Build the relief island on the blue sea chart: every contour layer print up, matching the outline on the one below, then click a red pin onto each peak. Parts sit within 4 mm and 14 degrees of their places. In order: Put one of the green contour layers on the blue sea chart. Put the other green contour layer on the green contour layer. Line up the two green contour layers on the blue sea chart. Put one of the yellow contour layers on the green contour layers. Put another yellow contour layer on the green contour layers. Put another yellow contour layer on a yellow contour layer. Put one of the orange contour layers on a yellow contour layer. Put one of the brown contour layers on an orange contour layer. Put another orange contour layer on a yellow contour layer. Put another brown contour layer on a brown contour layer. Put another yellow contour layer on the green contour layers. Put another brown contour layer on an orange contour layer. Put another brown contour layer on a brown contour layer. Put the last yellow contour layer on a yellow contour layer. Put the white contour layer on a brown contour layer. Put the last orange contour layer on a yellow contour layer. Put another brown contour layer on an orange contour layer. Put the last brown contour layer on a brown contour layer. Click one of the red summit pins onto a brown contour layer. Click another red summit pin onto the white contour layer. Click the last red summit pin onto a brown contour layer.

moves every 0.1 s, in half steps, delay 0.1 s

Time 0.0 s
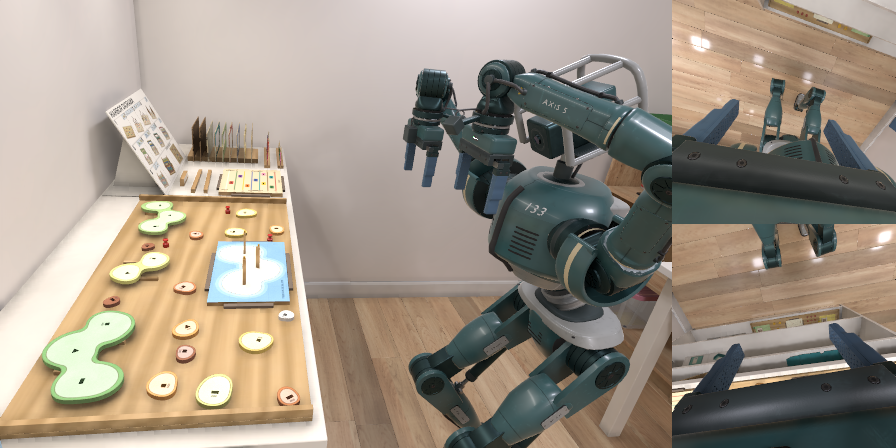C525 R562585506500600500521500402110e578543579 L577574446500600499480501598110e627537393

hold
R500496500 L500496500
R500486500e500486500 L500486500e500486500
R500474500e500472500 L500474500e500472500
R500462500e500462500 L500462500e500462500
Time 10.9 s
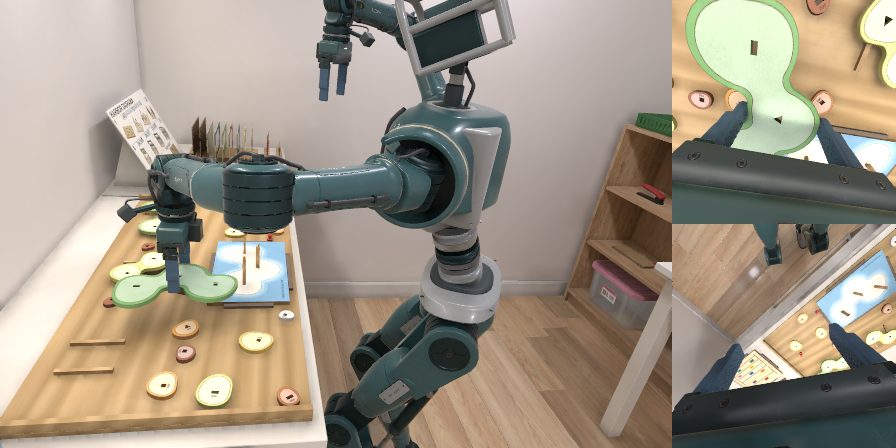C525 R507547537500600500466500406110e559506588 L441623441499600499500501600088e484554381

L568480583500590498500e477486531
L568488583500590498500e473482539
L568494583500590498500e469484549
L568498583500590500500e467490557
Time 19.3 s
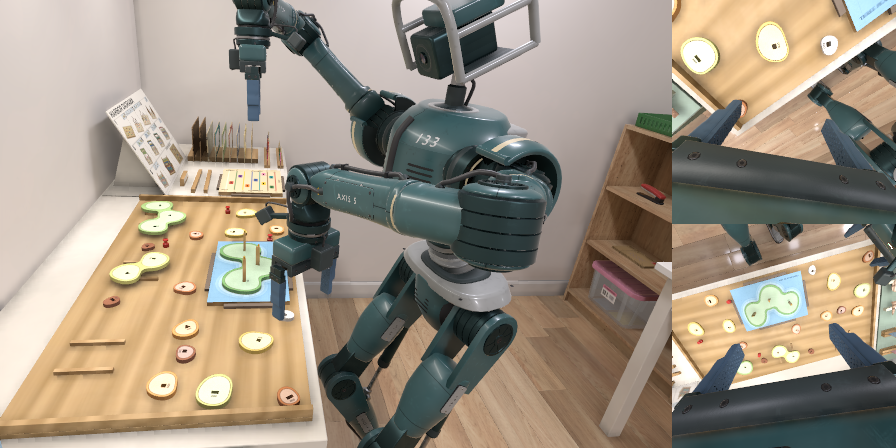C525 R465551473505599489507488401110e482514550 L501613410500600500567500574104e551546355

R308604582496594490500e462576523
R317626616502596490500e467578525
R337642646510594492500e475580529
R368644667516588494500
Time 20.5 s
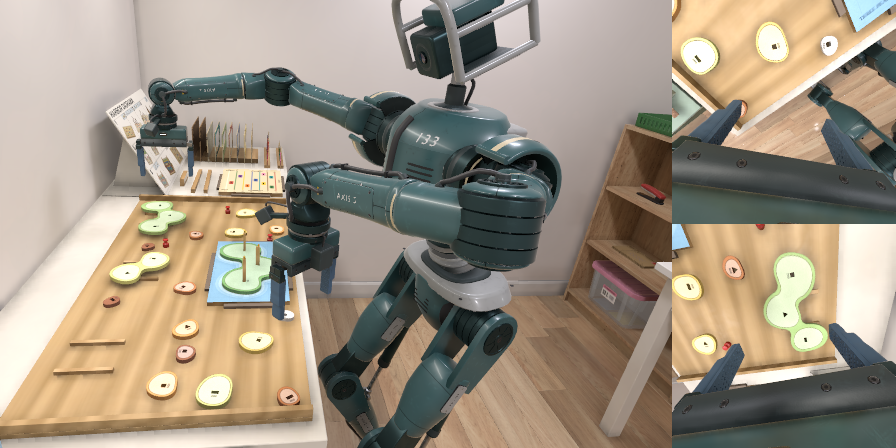C525 R400608536500600500403500477110e471547561 L501613410500600500567500574104e551546355

hold
R500516500500500500485
R500534500
R500554500
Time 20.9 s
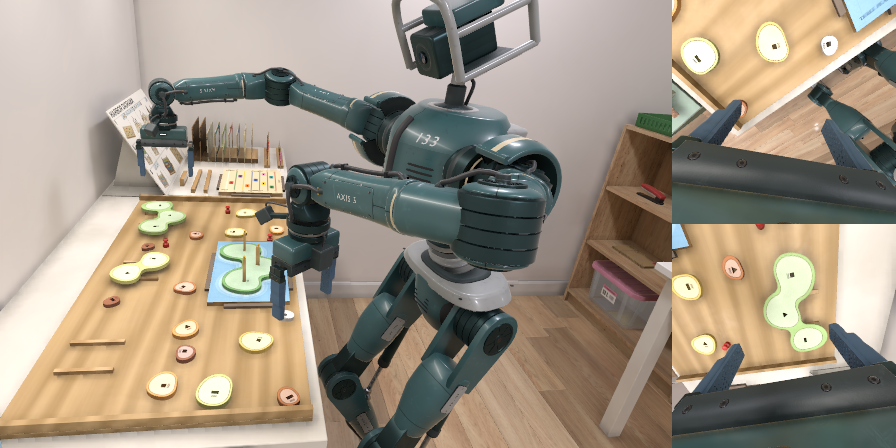C525 R400609536500600500403500477109e471547561 L501613410500600500567500574104e551546355

R500566500
R500574500
R498572500
R498560500
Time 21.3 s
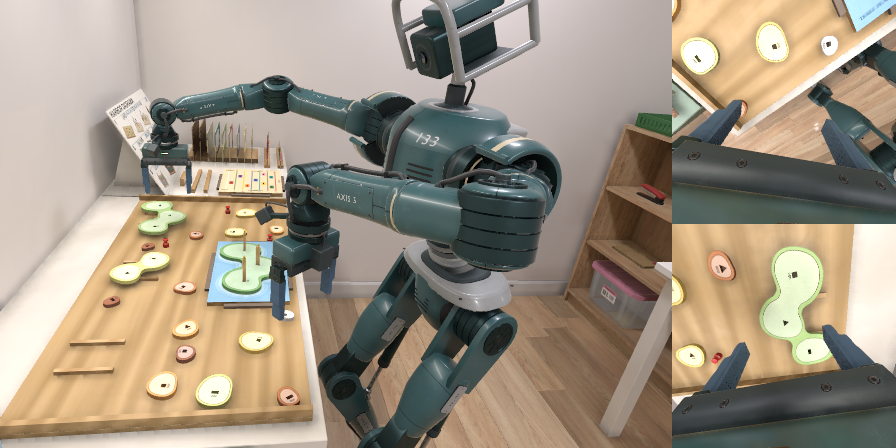C525 R400622536500600500403500477095e470553561 L501613410500600500567500574104e551546355

R500542500
R500522500
hold
hold
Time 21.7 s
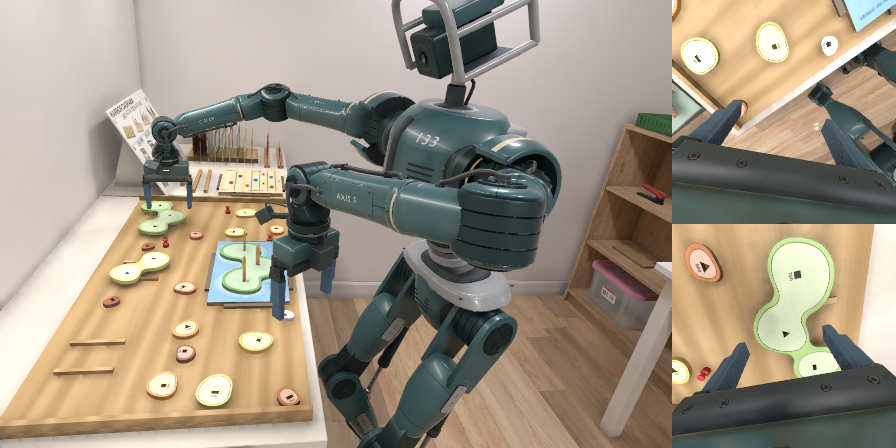C525 R400632536500600500403500477095e469557560 L501613410500600500567500574104e551546355

hold
R506518502500502500500
R510536502
R506538502
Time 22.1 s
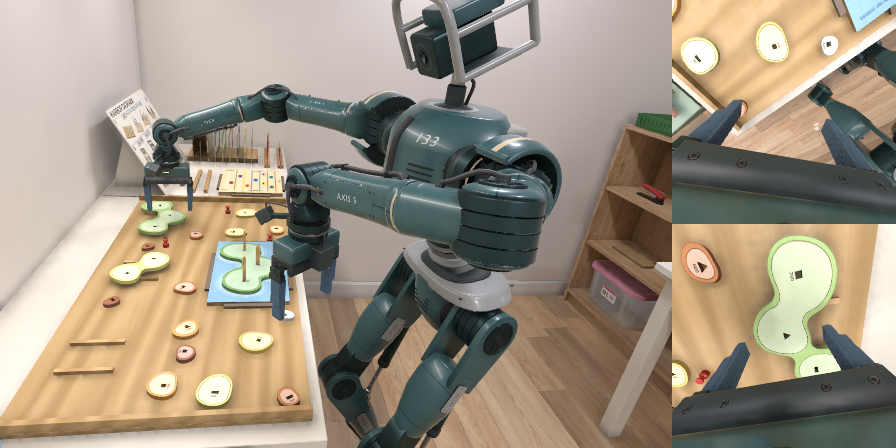C525 R401635536500600500402500478095e469558560 L501613410500600500567500574104e551546355

R502526502500500500469
R500512500
hold
hold
